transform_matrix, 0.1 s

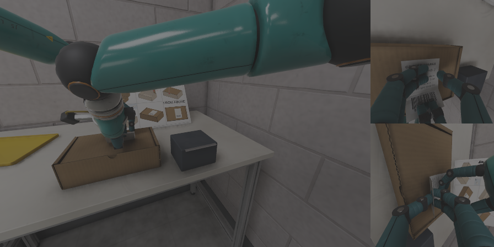R 555 175 106, 65 23 -72, 68 24 69, 0, tips 0 -5 144, 12 5 146, -12 6 146. L 623 185 95, 14 -37 -92, 30 -86 40, 15, tips 0 18 145, 12 -15 146, -12 -14 146. Base. Camera 201 -2 274, 94 -2 -35, -2 -100 0
right matrix: -0.332 0.679 0.655 0.555 0.943 0.239 0.231 0.175 0.000 0.694 -0.720 0.106; gripper: 0.000; thumb: 0.000 -0.005 0.144; index: 0.012 0.005 0.146; middle: -0.012 0.006 0.146
left matrix: 0.942 0.304 0.142 0.623 0.336 -0.864 -0.375 0.185 0.009 0.401 -0.916 0.095; gripper: 0.015; thumb: 0.000 0.018 0.145; index: 0.012 -0.015 0.146; middle: -0.012 -0.014 0.146
base: 0.000 0.000 0.000

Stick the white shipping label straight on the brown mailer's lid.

right matrix: -0.332 0.779 0.532 0.558 0.943 0.276 0.186 0.175 -0.002 0.563 -0.826 0.105; thumb: 0.000 0.020 0.128; index: 0.012 -0.020 0.131; middle: -0.012 -0.014 0.134
left matrix: 0.942 0.305 0.140 0.622 0.335 -0.864 -0.375 0.186 0.006 0.400 -0.917 0.093; gripper: 0.019; thumb: 0.000 0.017 0.145; index: 0.012 -0.018 0.146; middle: -0.012 -0.019 0.148
